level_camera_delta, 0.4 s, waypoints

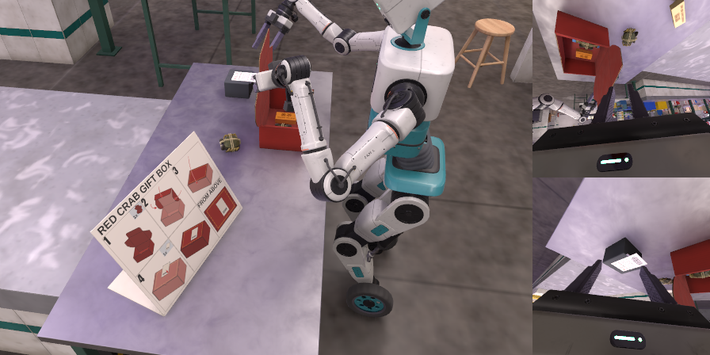R -21 823 1698, -53 77 -36, 56 0 -83, 90. L -11 649 1094, -32 61 72, -91 0 -41, 30. Base. Camera 981, 0 69 73, 100 0 0

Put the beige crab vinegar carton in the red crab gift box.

R502499500500500500500 L500500500500500500500 B546504580
